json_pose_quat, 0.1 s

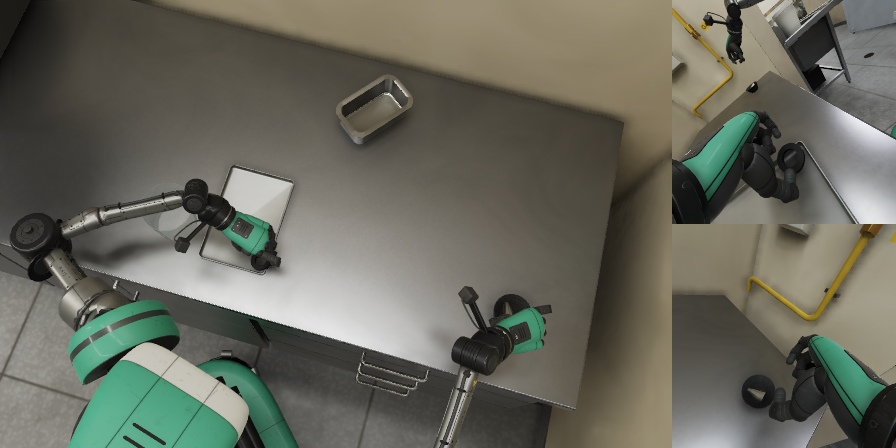R 765 -104 158, 28 23 -93, 94 -27 22, 25, tips 16 19 107, 16 74 108, 6 44 73, -10 40 64, -22 40 58. L 375 285 26, 10 -24 -97, -55 79 -26, 34, tips 15 -13 110, 15 -81 111, 6 -43 74, -10 -40 66, -22 -39 60. Camera 324 -158 1481, 16 28 -95, 87 -48 0
{"right": {"position": [0.765, -0.104, 0.158], "rotation": [0.004, -0.774, -0.606, -0.184], "gripper": 0.025, "thumb": [0.016, 0.019, 0.107], "index": [0.016, 0.074, 0.108], "middle": [0.006, 0.044, 0.073], "ring": [-0.010, 0.040, 0.064], "little": [-0.022, 0.040, 0.058]}, "left": {"position": [0.375, 0.285, 0.026], "rotation": [0.011, -0.293, 0.947, -0.132], "gripper": 0.034, "thumb": [0.015, -0.013, 0.110], "index": [0.015, -0.081, 0.111], "middle": [0.006, -0.043, 0.074], "ring": [-0.010, -0.040, 0.066], "little": [-0.022, -0.039, 0.060]}}

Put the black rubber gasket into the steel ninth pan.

{"right": {"position": [0.737, -0.109, 0.177], "rotation": [0.007, -0.774, -0.607, -0.182], "thumb": [0.016, 0.018, 0.106], "index": [0.017, 0.075, 0.108], "middle": [0.006, 0.044, 0.074], "ring": [-0.010, 0.040, 0.066], "little": [-0.022, 0.040, 0.059]}, "left": {"position": [0.376, 0.285, 0.026], "little": [-0.021, -0.038, 0.059]}}
